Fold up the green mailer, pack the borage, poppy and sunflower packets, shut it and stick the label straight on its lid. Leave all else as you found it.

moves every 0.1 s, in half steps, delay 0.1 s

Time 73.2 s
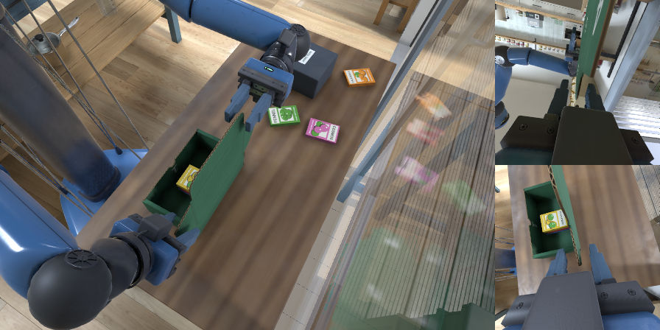C561 R473632292530579553586501450040e390590307 L495612333452500412588501452024e451588409

hold
R499498498500500500460
hold
hold
hold
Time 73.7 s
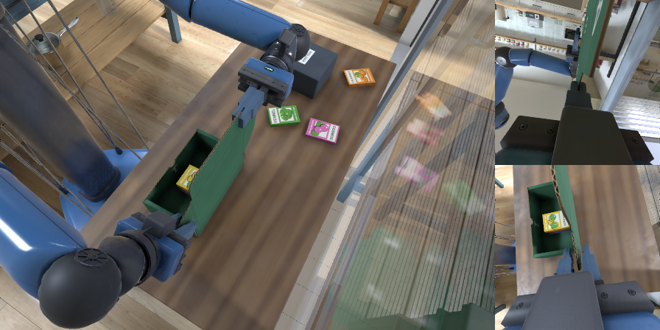C561 R473632293528579554588501452012e391590307 L495612333452500412588501452002e451588409

hold
R498500501
hold
hold
L500498500
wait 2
R499502498500500500500
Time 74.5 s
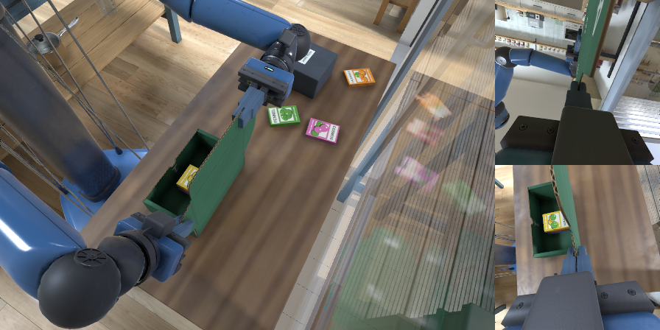C561 R473632293528579554588501452006e391590307 L495611333452500412588501452002e451588409

hold
hold
L495500504488500481500
L488502507476500458500
L481506510464498437500
L479510511456500423500
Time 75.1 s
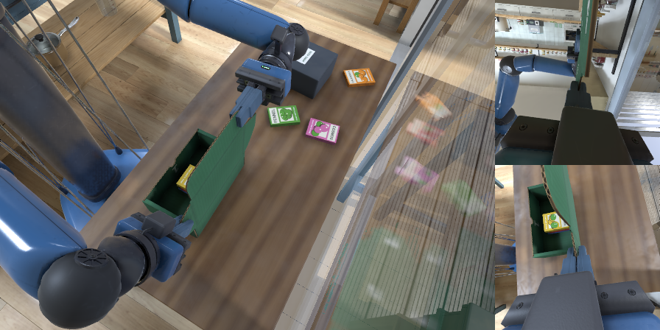C561 R473632293528579554588501452006e391589307 L495612334452500412587489452002e450588409

L479514511453500416500
L482518510451500412500
L486524508451500410500
L490526507451500410500
L493528505451498410500
